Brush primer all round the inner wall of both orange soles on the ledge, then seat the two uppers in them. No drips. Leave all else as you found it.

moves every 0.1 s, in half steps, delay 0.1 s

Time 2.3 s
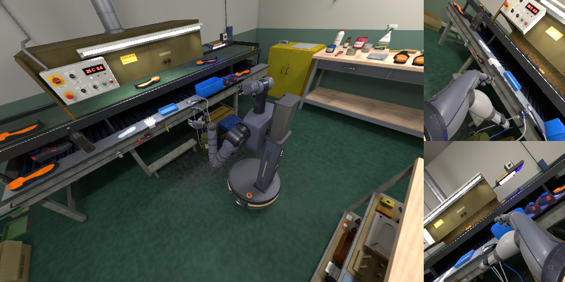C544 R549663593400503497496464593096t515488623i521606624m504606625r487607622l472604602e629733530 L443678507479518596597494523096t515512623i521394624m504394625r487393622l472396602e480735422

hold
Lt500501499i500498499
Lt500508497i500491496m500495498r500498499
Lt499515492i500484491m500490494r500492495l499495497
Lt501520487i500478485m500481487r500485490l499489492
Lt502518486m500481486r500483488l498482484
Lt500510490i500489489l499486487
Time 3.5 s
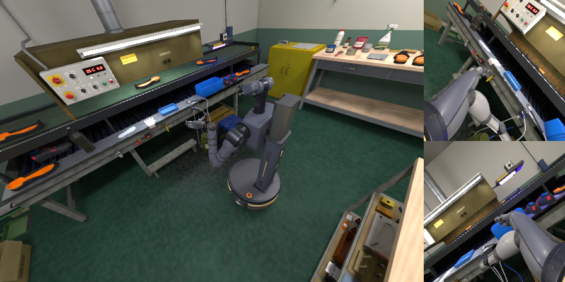C544 R549663593400503497496464593096t515488623i521606624m504606625r487607622l472604602e629733530 L443678507479519596597494523096t515536607i521372608m504371609r487371606l470377586e480734422

L436496463490496495500t500488509i500512509m500513509r500511509l502511510
L421490446486496492500t500490506i500506504m500506504r500504503l500505504e449466461
L423486431483496492500i500505503m500506503r500504503l500502502e447460451
L431486418483494492500t500496502m500503502e458462446
L448486407483494492500i500499500m500501500e470464441
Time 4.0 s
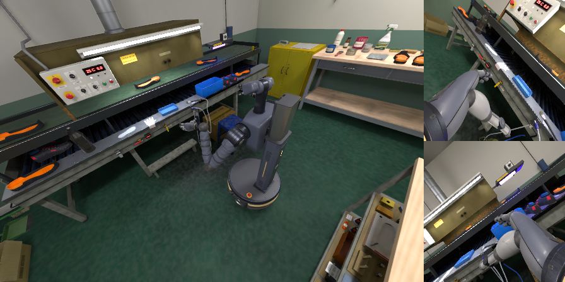C544 R549663593400503497496464593096t515488623i521606624m504606625r487607622l472604602e629733530 L426676496478530593596491526096t515522618i521385619m504384620r487384616l472389598e470728414

L463488400481494493500t500497501i500506503m500504502
L464488399481494493500t500505497i500501501m500501501
L455490403480496491500t500499500i500502501m500501500
L445490410480496491500t500485504i500507502m500503500
L438490414480494491500t500497502i500499500m500499500
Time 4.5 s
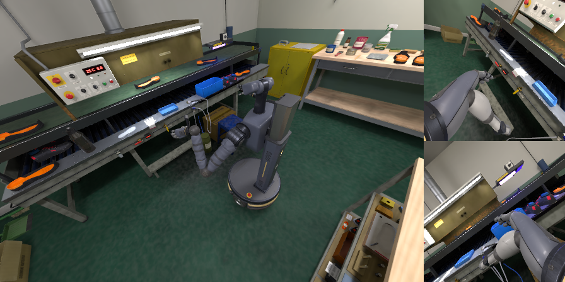C544 R549663593400503497496464593096t515488623i521606624m504606625r487607622l472604602e629733530 L412673466476549584594489533096t515520618i521389621m504388622r487386618l472389598e463717396

L434488414480494491500t500497501i500503501m500501501
L434488414480494491500t500507498i500495498m500498500
L434488414480494491500
L434490414480494491500e486448459
L434490414480492494500
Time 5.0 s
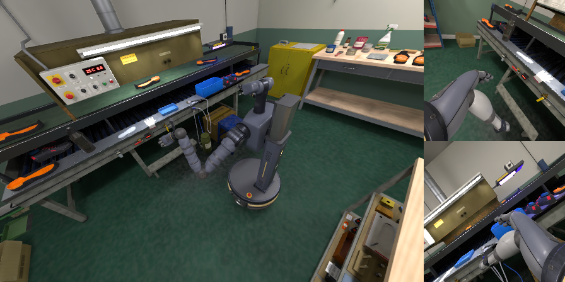C544 R549663593400503497496464593096t515488623i521606624m504606625r487607622l472604602e629733530 L396671445477564574591488539096t515517620i521389621m504388622r487386618l472389598e459707388

L435490416480492494500
L435488416480494491500
L435488416480494491500
L434490414481494493500
L433490417481494493500
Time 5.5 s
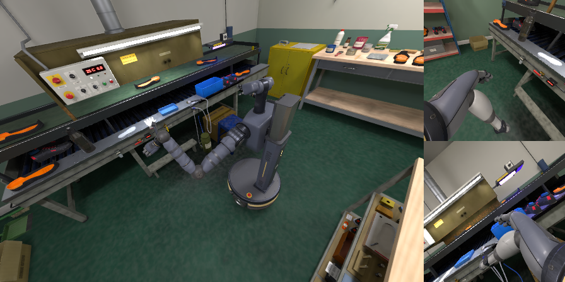C544 R549663593400503497496464593096t515488623i521606624m504606625r487607622l472604602e629733530 L376669418480579558588488546096t515518620i521388620m504388622r487386618l472389598e454687378

L436490422481494493500
L442490428482494495500e503412467
Re499500503 L448492436485496495500e517386456
L457496444488496496500e532354454
L465494449491494496500e534358476
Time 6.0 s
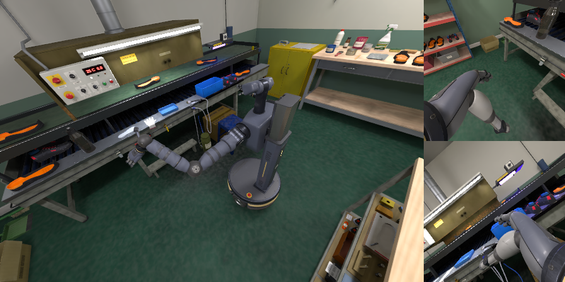C544 R549663593400503497496464593096t515488623i521606624m504606625r487607622l472604602e629733530 L360667398484588544586490551096t515518620i521388620m504388622r487386618l472389598e458657367

L476492470493496500500e514408500
L486498492
hold
L498502501
hold
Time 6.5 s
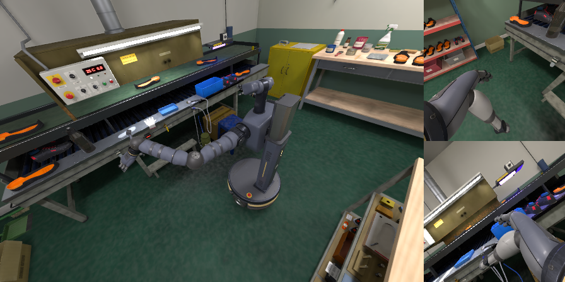C544 R549663593400503497496464593096t515488623i521606624m504606625r487607622l472604602e629733530 L355666392484590540584491553096t515518620i521388620m504388622r487386618l472389598e459645367

B500500498
B500500493
B500500485
L501500502 B500500477
R503500501 L500500504 B500500470
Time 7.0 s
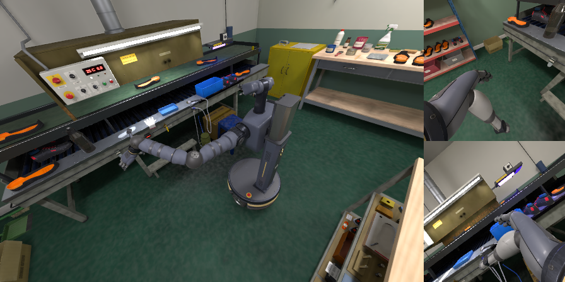C544 R554663593400503500499464593096t515488623i521606624m504606625r487607622l472604602e632733527 L354666398485590540586492550096t515518620i521388620m504388622r487386618l472389598e456645372

B500500464
B500500457
L501498502 B500500451
B500500445
R503500501 B500500440
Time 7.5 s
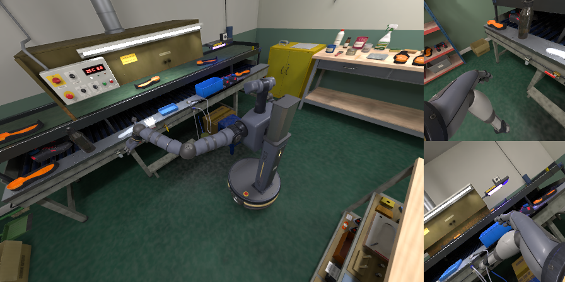C544 R577663594401503516514464592096t515488623i521606624m504606625r487607622l472604602e645733516 L349666434492590542593492536096t515518620i521388620m504388622r487386618l472389598e445645393

L501500502 B500500435
B500500431
B500500427
B500500424
B500500421
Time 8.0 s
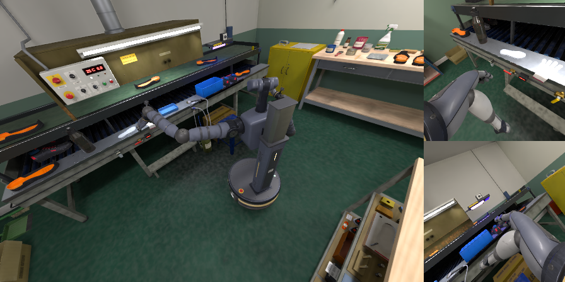C544 R615663588409503541537464585096t515488623i521606624m504606625r487607622l472604602e660733494 L353666493503590543599492511096t515518620i521388620m504388622r487386618l472389598e434645429

L501500502 B500500419
B500500418
R502500499 B500500417
R502500499 B500500417
B500500417
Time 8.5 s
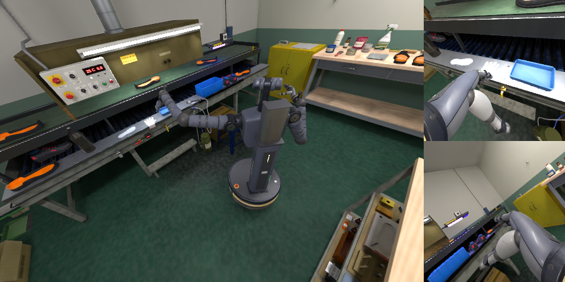C544 R652663570424503565559464572096t515488623i521606624m504606625r487607622l472604602e669733470 L374666552515590540598492483096t515518620i521388620m504388622r487386618l472389598e434645464

B500500418
B500500420
R500500500 B500500424
B500500427
B500500431
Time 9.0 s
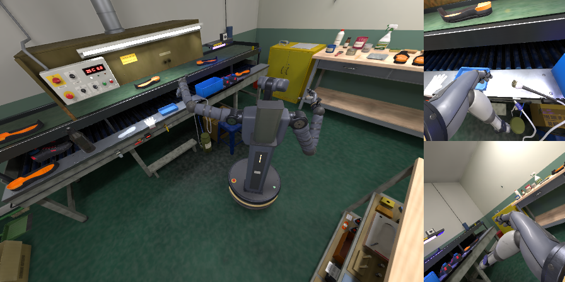C544 R685663540447503585579464550096t515488623i521606624m504606625r487607622l472604602e671733439 L415666608526590534588492454096t515518620i521388620m504388622r487386618l472389598e445645505

B500500435
L497498499 B500500440
B500500445
R498500501 B500500451
L499500498 B500500457
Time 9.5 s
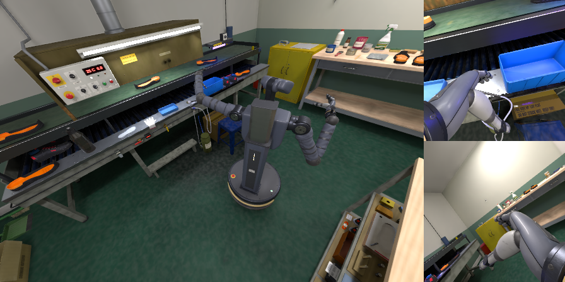C544 R704663510469503595588464530096t515488623i521606624m504606625r487607622l472604602e665733416 L457666641534590526575492434096t515518620i521388620m504388622r487386618l472389598e462645534

B500500463
B500500470
L497500499 B500500478
B500500485
R499500503 L496500498 B500500492
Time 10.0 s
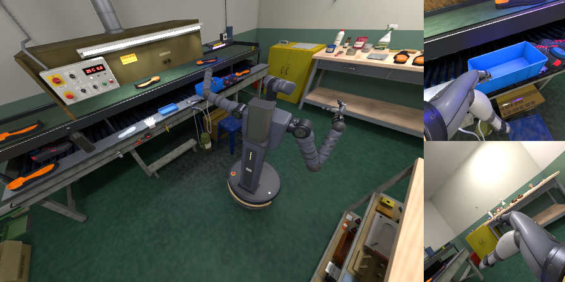C544 R711663492482503598591464518096t515488623i521606624m504606625r487607622l472604602e660733404 L483666654537590522565492425096t515518620i521388620m504388622r487386618l472389598e474645548

B501500497
B506500500
B512500501
B519500501
L502502503 B525500500
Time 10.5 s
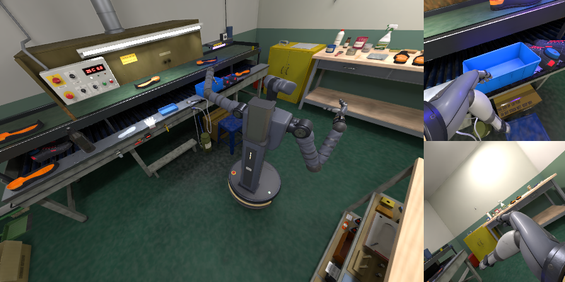C544 R713663492483503599592464516096t515488623i521606624m504606625r487607622l472604602e661733405 L487666657537590521564492424096t515518620i521388620m504388622r487386618l472389598e477646551

R501500502 B530500500
B536500500
B542500500
B547500500
B551500500
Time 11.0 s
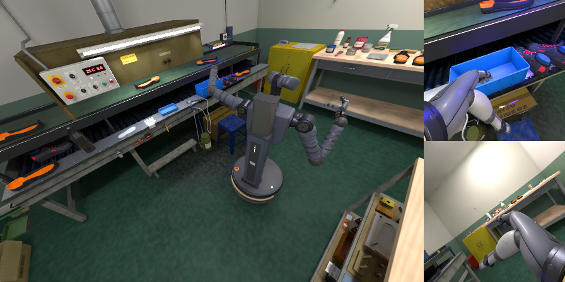C544 R725663509483503599592464516096t515488623i521606624m504606625r487607622l472604602e676733423 L500666673537590521564492424096t515518620i521388620m504388622r487386618l472389598e492646569

B555500499
B559500499
B563500499
B566500500
B568500500
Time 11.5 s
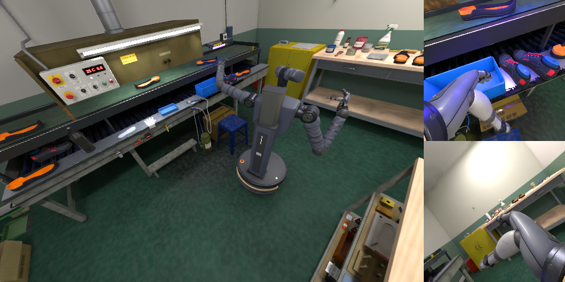C544 R743663531484503599592464516096t515488623i521606624m504606625r487607622l472604602e691733444 L518666696537590521564492424096t515518620i521388620m504388622r487386618l472389598e508646590

B570500500
B571500499
B572500499
B573500499
B572500500
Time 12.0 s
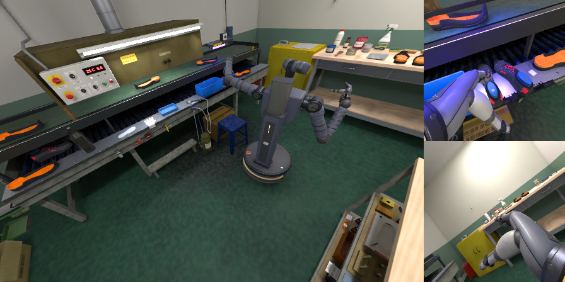C544 R767663562484503599592464516096t515488623i521606624m504606625r487607622l472604602e715733474 L542666727537590521564492424096t515518620i521388620m504388622r487386618l472389598e532646620

B571500500
B569500500
B568500499
B565500499
B562500500
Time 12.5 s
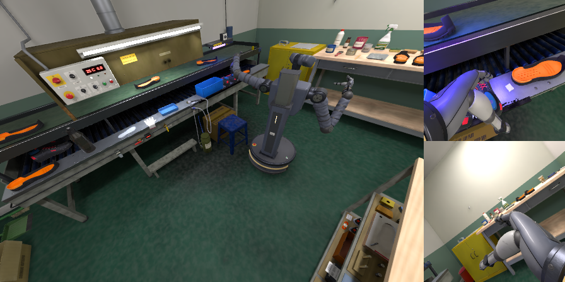C544 R791663592484503599592464516096t515488623i521606624m504606625r487607622l472604602e739733504 L566666757537590521564492423096t515518620i521388620m504388622r487386618l472389598e556646651

B558500500
B555500500
B550500499
B545500499
B540500500
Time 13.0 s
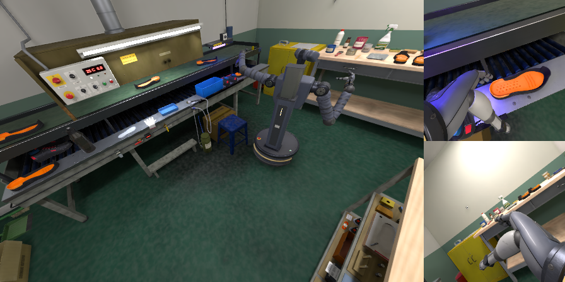C544 R811663617484503599592464516096t515488623i521606624m504606625r487607622l472604602e759733529 L586666782537590521564492423096t515518620i521388620m504388622r487386618l472389598e575646676

B535500500
B529500500
B523500500
B517500500
B511500500
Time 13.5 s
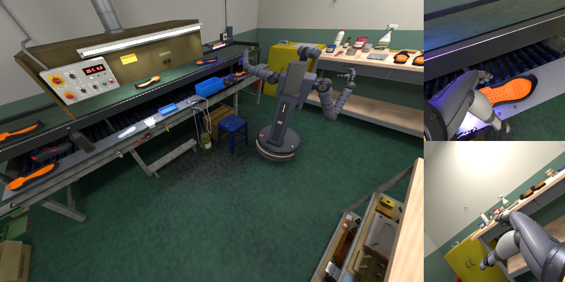C544 R822663631484503599592464516096t515488623i521606624m504606625r487607622l472604602e770733543 L598666797537590521564492423096t515518620i521388620m504388622r487386618l472389598e587646690

hold
hold
hold
hold
hold
